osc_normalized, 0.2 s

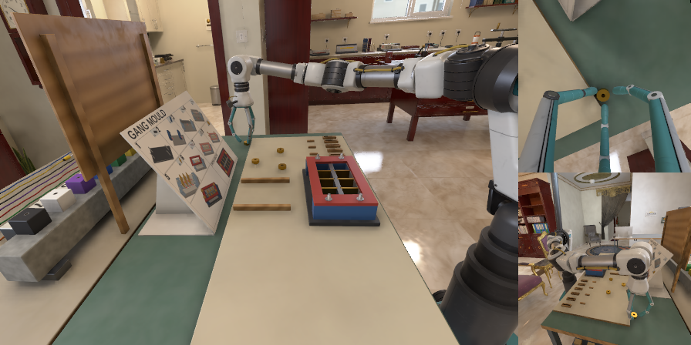R 601 -644 25, 1 0 -100, 33 -94 1, 36, tips 0 -24 199, 21 13 199, -21 12 200. Base. Camera 641 392 417, -7 -88 -47, -99 12 -6

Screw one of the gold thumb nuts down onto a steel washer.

[0.000, -0.003, -0.020, 0.002, 0.008, -0.003, 0.59, 0.000, 0.000, 0.000, 0.000, 0.000, 0.000, 0.000, 0.000, 0.000, 0.000, 0.000, 0.000]
